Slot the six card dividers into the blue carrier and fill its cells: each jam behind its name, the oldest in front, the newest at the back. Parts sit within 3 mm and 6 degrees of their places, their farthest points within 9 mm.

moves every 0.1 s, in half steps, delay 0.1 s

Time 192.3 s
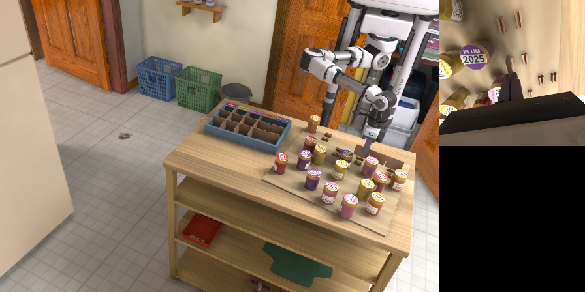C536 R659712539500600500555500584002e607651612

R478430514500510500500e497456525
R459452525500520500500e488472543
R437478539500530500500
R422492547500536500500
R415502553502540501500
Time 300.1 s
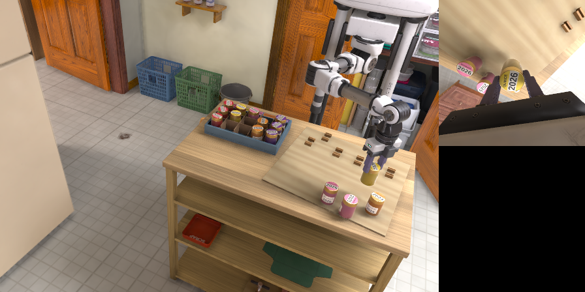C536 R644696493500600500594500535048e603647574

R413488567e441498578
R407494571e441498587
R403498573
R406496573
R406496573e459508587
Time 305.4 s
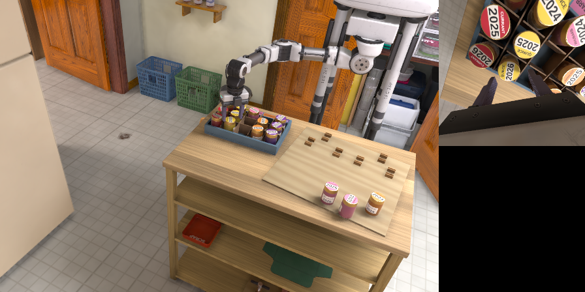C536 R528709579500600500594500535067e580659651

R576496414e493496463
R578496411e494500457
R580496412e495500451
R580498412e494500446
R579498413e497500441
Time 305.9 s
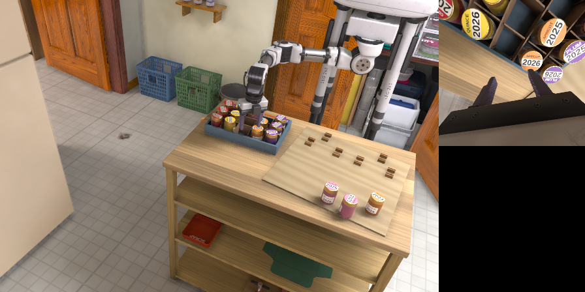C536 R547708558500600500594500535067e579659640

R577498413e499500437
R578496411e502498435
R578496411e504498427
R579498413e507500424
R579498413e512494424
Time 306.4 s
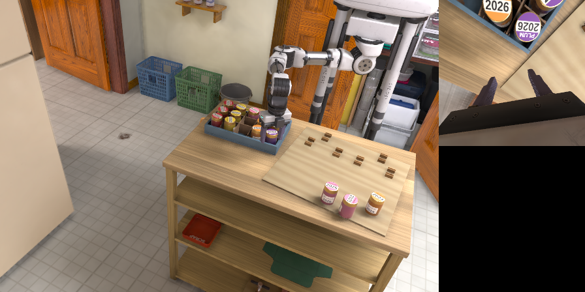C536 R567707535500600500594500535067e580658622

R579498413
R577496413
R578496411
R578496411e531494417
R579496413e535490417
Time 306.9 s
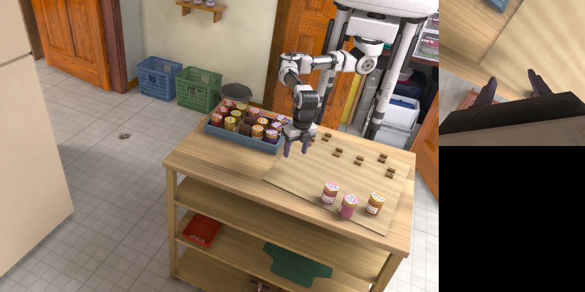C536 R587707513500600500594500535067e585657601

R579496413e542492411
R577496413e547494414
R573500415
R563504428
R552512443
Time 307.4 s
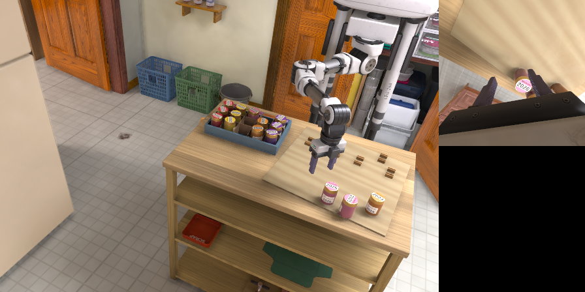C536 R606706492500600501594500535067e598656579

R532518464
R518520482
R505514494499500502500
hold
hold
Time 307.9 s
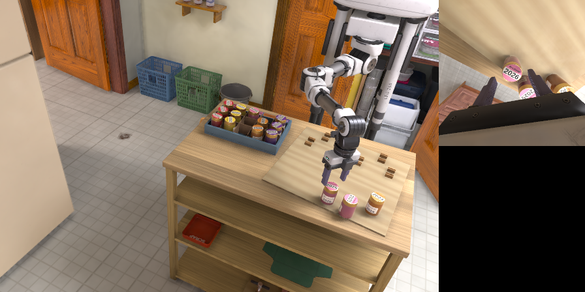C536 R612710485499600500594500535067e602658574

hold
R500524500
R500546500e498520504
R500552500e499522502
R498534499e499512502
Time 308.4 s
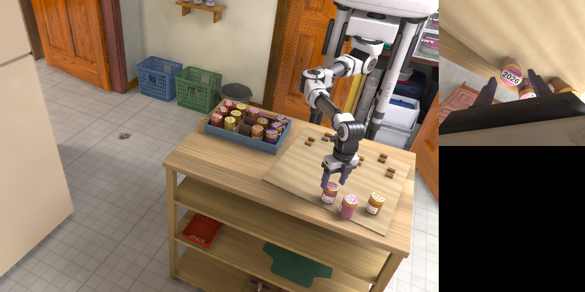C536 R612716485499600500594501535067e601661575

R500518500
R500506500
hold
R500500500498500499460
R500500500498500499460
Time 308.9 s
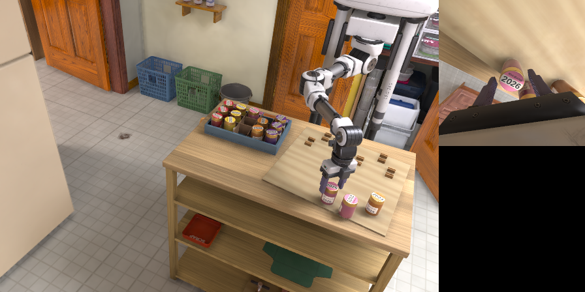C536 R612719485499600500594501535067e601662575

R500500500500500500460
hold
R500500500500500500460
R500500500500500500460
R500496500500500500490
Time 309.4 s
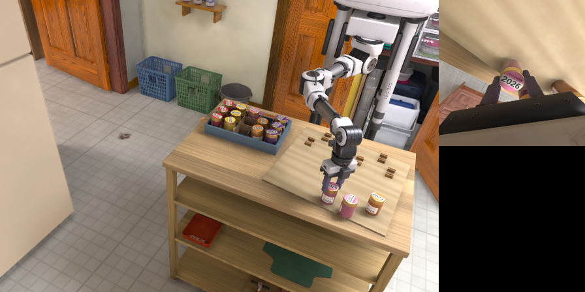C536 R612719485500600500594501535047e601662575

R499484502500500500490
R495468506500500500490
R480454524
R463448545
R446454567
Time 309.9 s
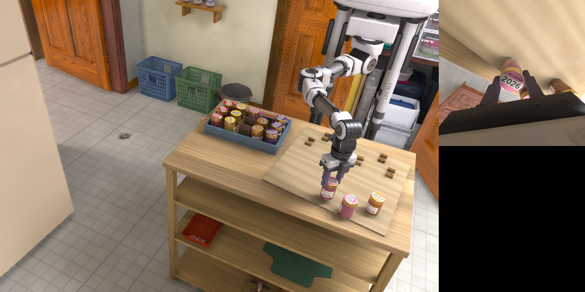C536 R609711490499600500594501535047e598659579

R435462580
R429472588
R429472588
R431474589e461478592
R432472587e467474588
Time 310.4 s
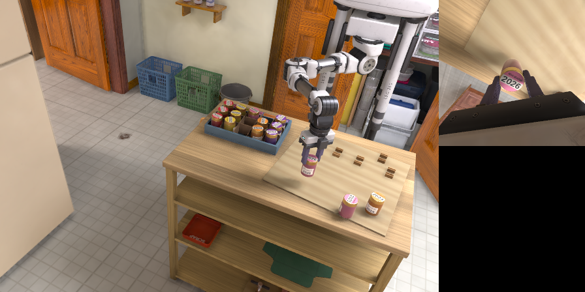C536 R592704511499600500594501535047e586657600

R429472588e472478586
R429472588e477490586
R429474588e482488584
R430474586
R430472586
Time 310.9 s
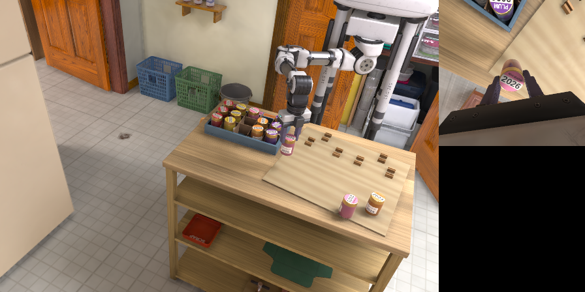C536 R574697533500600500594501535047e580653622

R429472588
R428478590e498490579
R428484590e501490573
R429488588e503494568
R429492588e505500564
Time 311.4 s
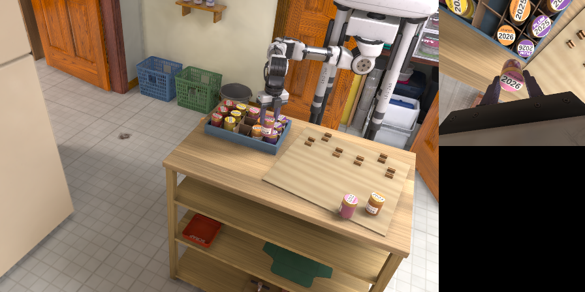C536 R556693555500600500594501535047e579652641

R429494588e507502561
R430494586e509496555
R441504574
R453512557
R473518534
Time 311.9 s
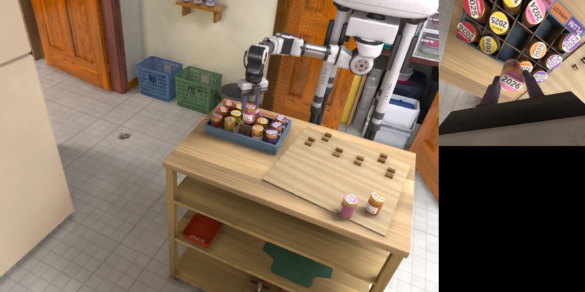C536 R541693574500600500594500535047e581653653

R488520516
R497512505
hold
R500498500
hold
hold
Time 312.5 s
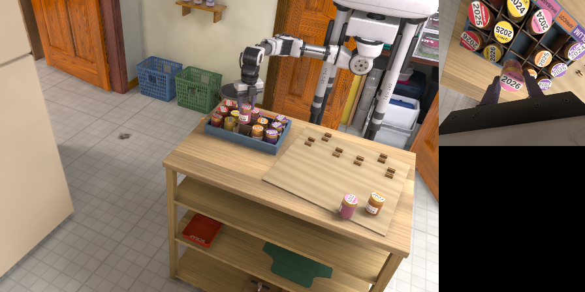C536 R539696577499600500594500535047e581655655

R500522500
R500550500
R500574500
R500580500e503536508
R502574501e502528505
R502560501
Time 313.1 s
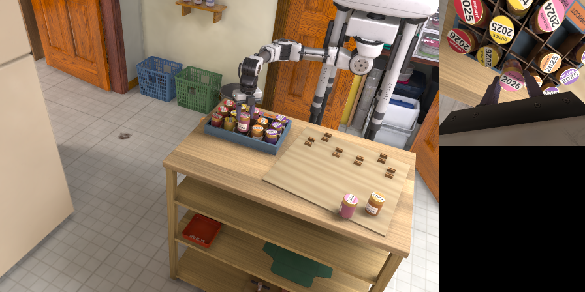C536 R539711577500600500594500535047e581663656

R500538500
R500518500500500500519
hold
hold
R500502500
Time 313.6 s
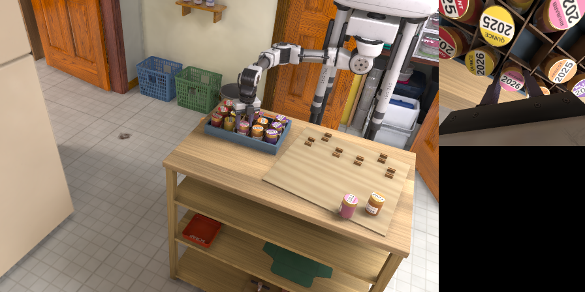C536 R539718577499600500594501535056e582666656

hold
hold
hold
hold
R500482500
R502464496
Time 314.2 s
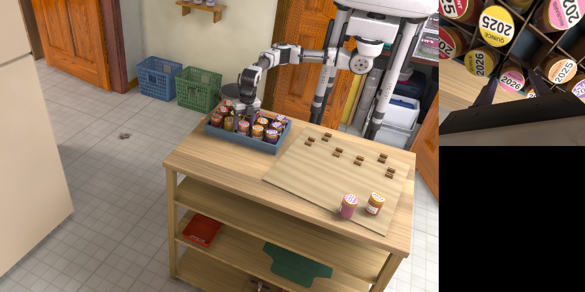C536 R539717577500600500594500535066e582665656

R513450482
R528452465
R550466437e491482463
R567484419e490484451
R575496407
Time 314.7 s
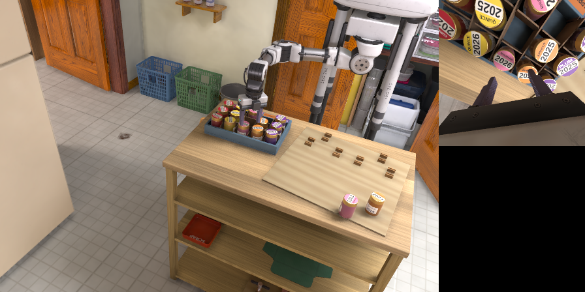C536 R548708566499600500594501535066e580660649

R578500406
R577498404
R577498404e497494423
R577498404
R578498406
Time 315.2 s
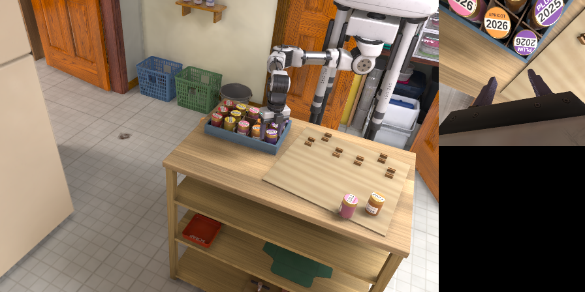C536 R567707542499600500594501535066e579660630

R578496406
R576498405e512492410
R576498405e519490409
R576498405e524492407
R576498405e529498405
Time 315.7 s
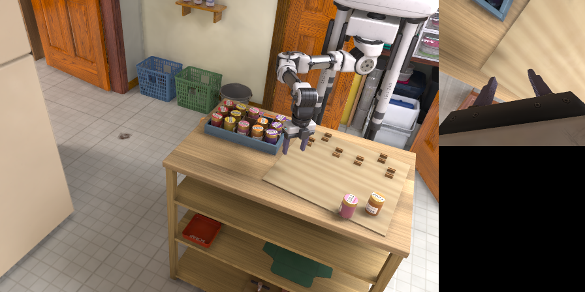C536 R586707518499600500594500535066e583659607

R576498405e537496404
R576498405
R576496405
R578498406
R576498405
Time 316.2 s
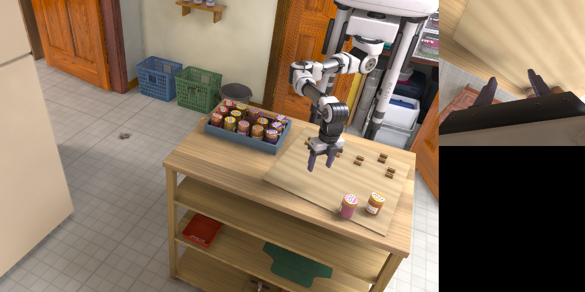C536 R606706494500600501594500535066e595658583

R576498405
R574498409
R565502420
R551510434
R531518457
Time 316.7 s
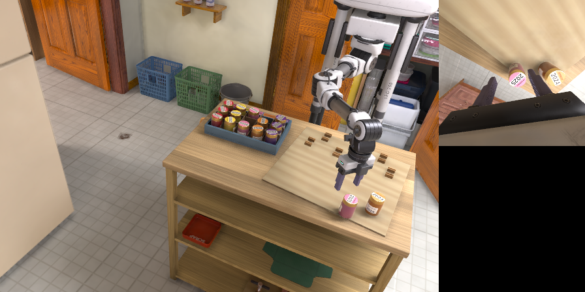C536 R623707474500600500594500535066e614658563

R517520477
R505514494
hold
R500500500
hold
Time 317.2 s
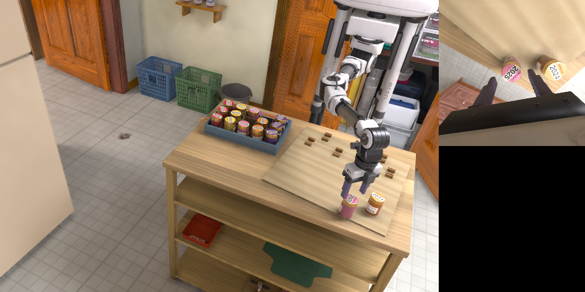C536 R625710471499600500594501535066e618659560

hold
R500524500e496500503
R500546500e496508503
R500552500
R500536500
R500518500
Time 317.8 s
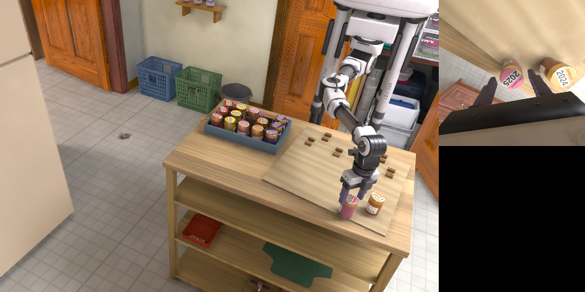C536 R625718470499600500594501535066e617661560

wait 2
R500500500500500500460
R500500500500500500460
R500500500500500500460
hold
R500500500500500500460
R500500500500500500460
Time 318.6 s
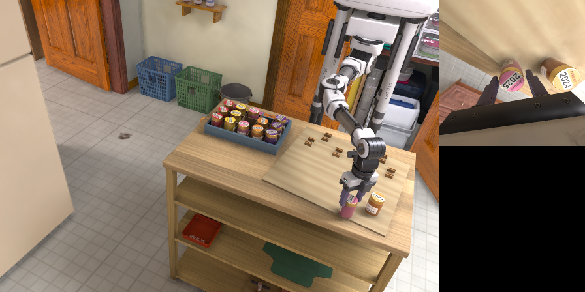C536 R625719471499600500594501535048e617662560

R500498500500500500490
R499484502500500500490
R495468506500500500490
R483454527
R467450551
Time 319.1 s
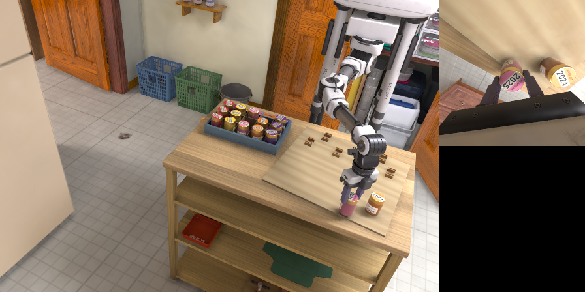C536 R624714472499600500594501535048e615660562

R451456576
R440468589
R436476598
R436476598
R436476598
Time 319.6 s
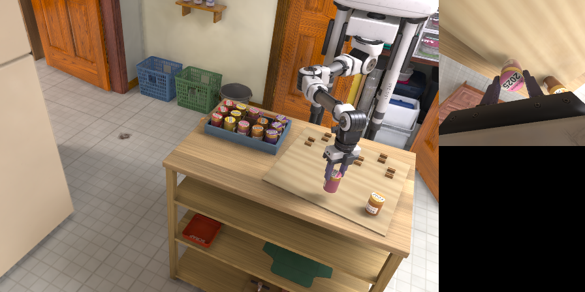C536 R609706494499600499594501535048e595659582

R436476598
R435476600
R436476598
R436476598
R436476598
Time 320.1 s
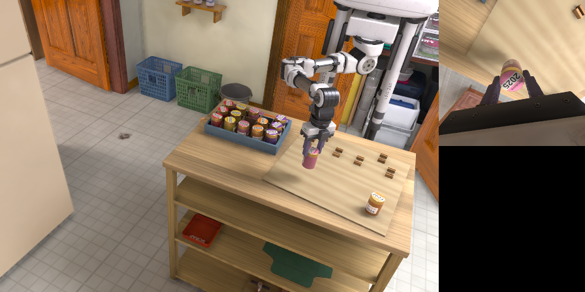C536 R594700518499600499594501535048e583660606

R436476598
R436476598
R436476598e489424608
R436478598e495414608
R435480600e501446600
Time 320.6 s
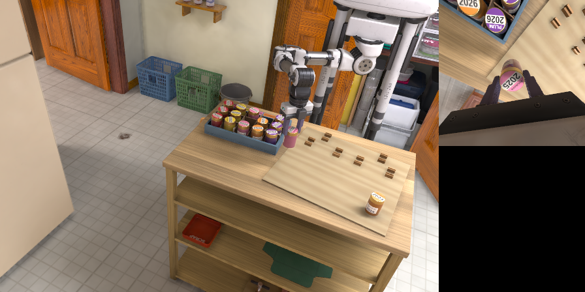C536 R577694543499600500594501535048e579651632

R438488597e504498590
R434492597e508502590
R435494600e511504580
R435492600e515500580
R436494598e518500575
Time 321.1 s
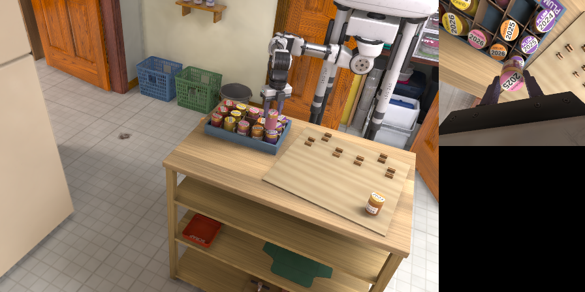C536 R561692567500600500594500535048e581651654

R436494598e521486572
R437498594e525472567
R446504581e522478552
R458514564
R475520539
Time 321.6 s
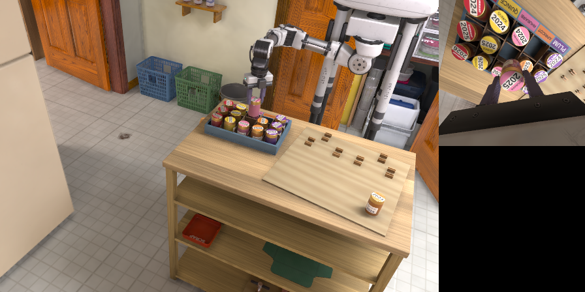C536 R547693589500600500594500535048e586648669

R489522519
R496514505
hold
hold
hold
R503522499
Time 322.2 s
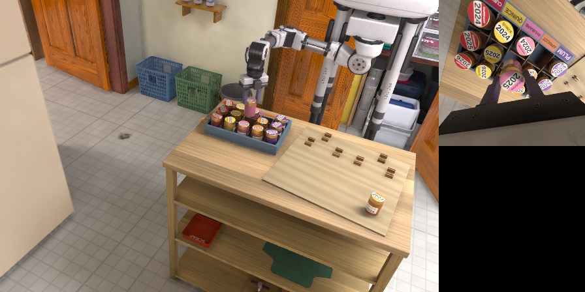C536 R545696591499600500594500535048e587650670

R500548500
R500572500e501534507
R500580500e500534504
R502574501e499532502
R500560500
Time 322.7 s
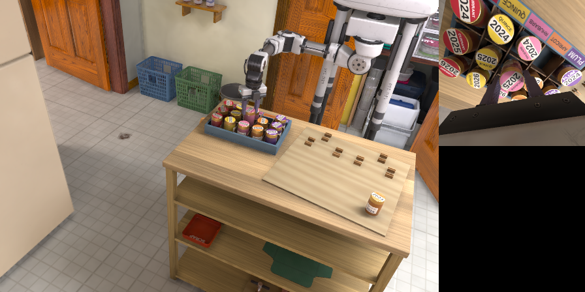C536 R545713591500600500594500535048e587658671

R500538500
R500518500500500500519
R500504500
hold
hold
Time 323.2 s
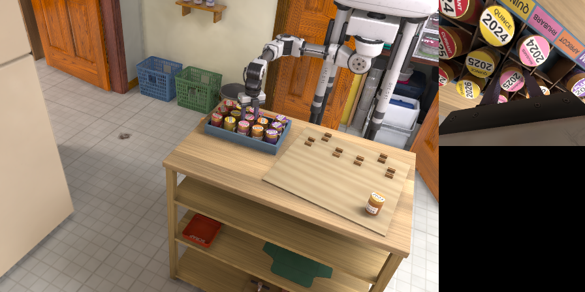C536 R545718591500600500594500535050e587661671

hold
hold
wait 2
R500484500
R503466499
R510448489
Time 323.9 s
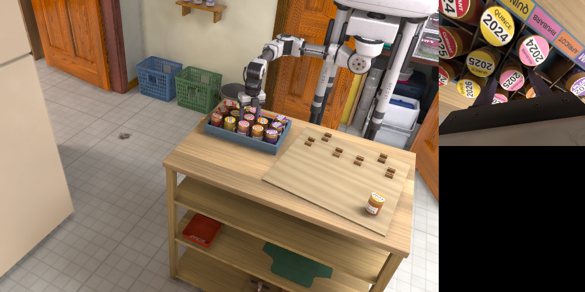C536 R546715591500600500594500535067e587660671

R524444474e495466487
R546460449
R566482427
R576494414
R581500410e479492437
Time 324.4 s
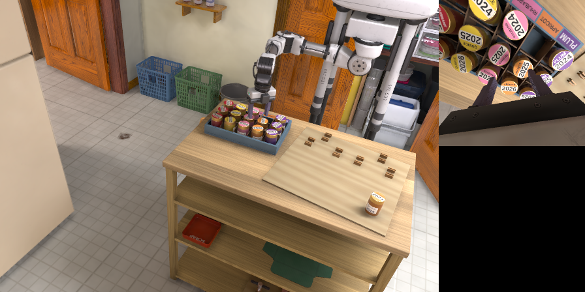C536 R558707578499600500594501535067e584655664

R581500410
R581498410
R580500412
R580498412e487496416
R580498412e491488412
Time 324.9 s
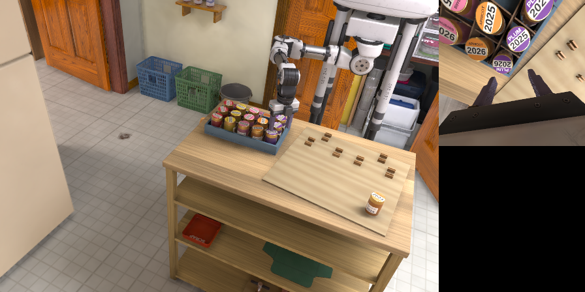C536 R578707555499600500594500535067e580654645

R581498410e495492409
R581500410e500498402
R579498409e505496401
R580500412e511494403
R580498412
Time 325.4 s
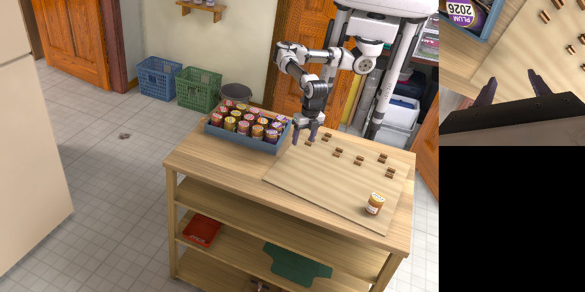C536 R598706533499600500594500535067e580652621

R580498412
R580498412
R580500412e536498397
R581500410e542490403
R579500409
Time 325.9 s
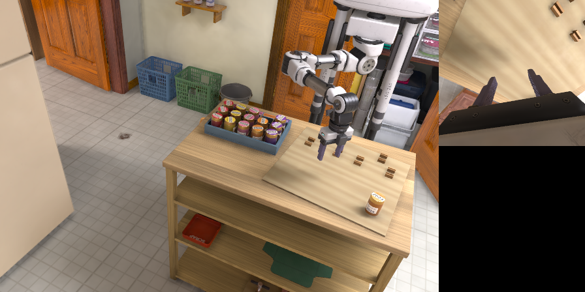C536 R618706510500600500594500535067e588652595

R580500412
R578496411
R580498412e571496407
R580498412e578492411
R577500413
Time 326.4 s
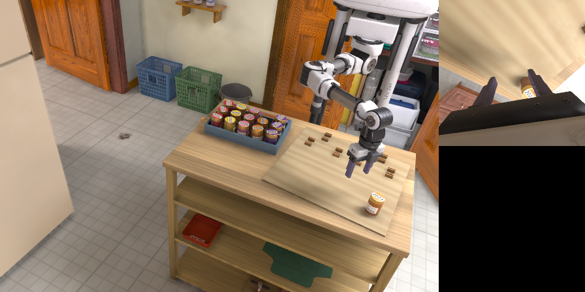C536 R638706488500600501594500535067e605651571

R567506425
R552514441
R533518463
R517520479
R503514493
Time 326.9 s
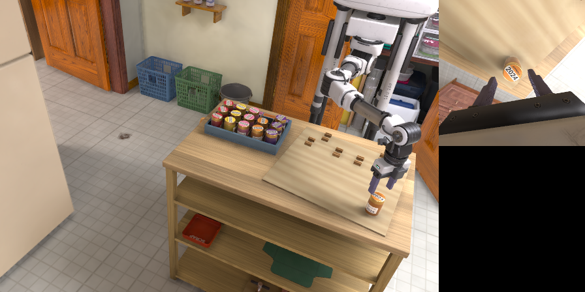C536 R650709475500600500594500535067e619654559

R501506498
hold
hold
hold
R498524499
R500546500e497520501
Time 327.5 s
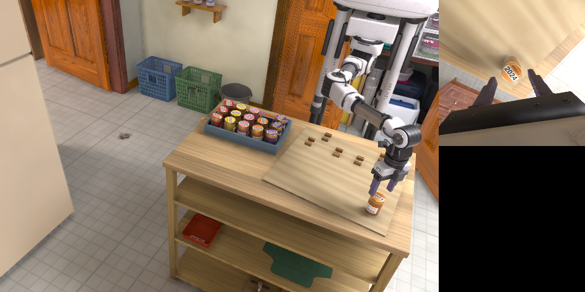C536 R650710475500600500594501535067e619655559

R500552500e500518500
R500536500
R500520500
R500506500
hold
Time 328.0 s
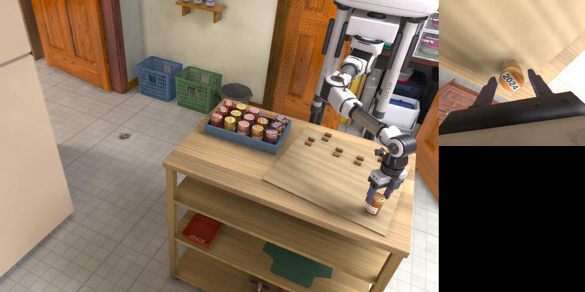C536 R650719475499600500594501535067e619658559

R500500500500500500460
R500500500500500500460
R500500500500500500460
R500500500500500500460
R500500500500500500490
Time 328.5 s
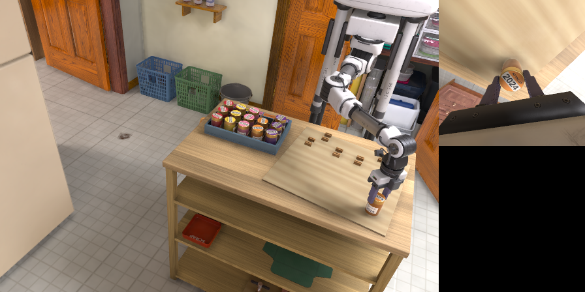C536 R650719475500600500594500535048e619658559

R500500500500500500490
R499490502500500500490
R499474502
R488458516
R474452541
R455454567e430474558
R441464587e418480574
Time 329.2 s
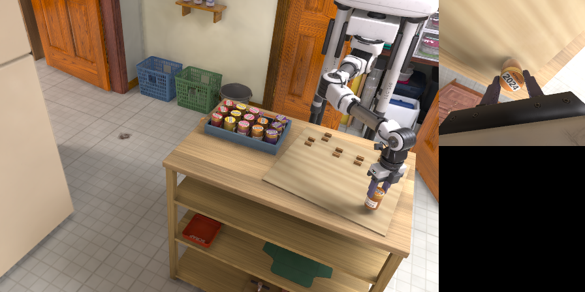C536 R647711480499600500594501535048e611654565

R434474597e418482585
R432480601e420490593
R434480602e428492596
R434478602e435492600
R433480603e443488606
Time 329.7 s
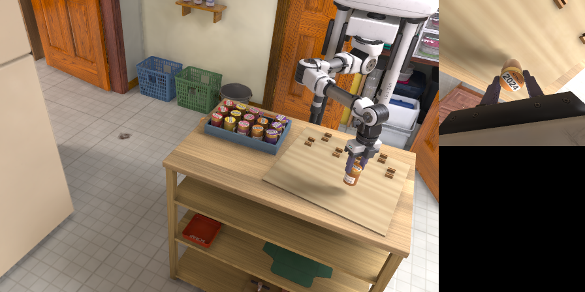C536 R630705504499600499594501535048e592651588

R431480602e450488609
R432478601e457492608
R432476601e465496607
R432480601e472496611
R432480601e480494612
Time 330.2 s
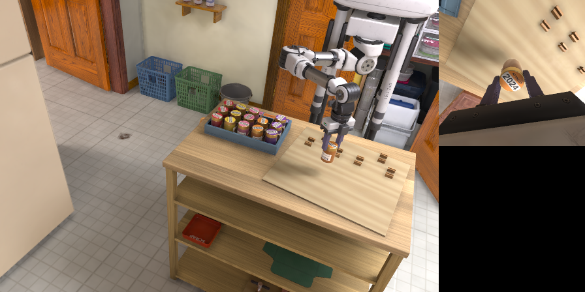C536 R614700529499600500594501535048e581650616

R432478601e487492616
R434478602e494494615
R432478601e501500609
R433480599e508502610
R433480599e514504606
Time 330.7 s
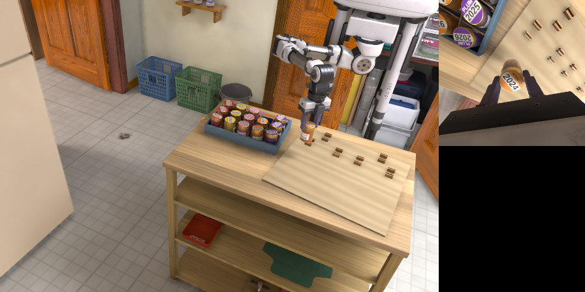C536 R597696554499600500594501535048e580649645

R435484600e520504602
R434486602e527498601
R432490601e536476601
R432490601e541472595
R433492599e541486586
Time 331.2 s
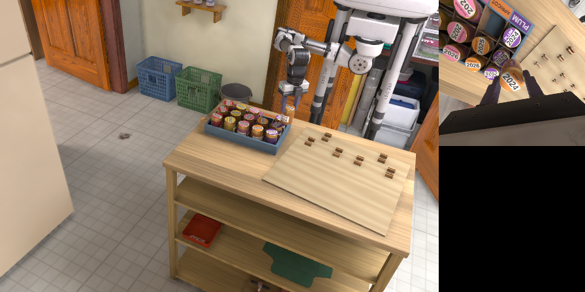C536 R580692579500600500594500535048e587647670

R439498591e536506573
R448508577e530510554
R463516554
R479520530
R492516512
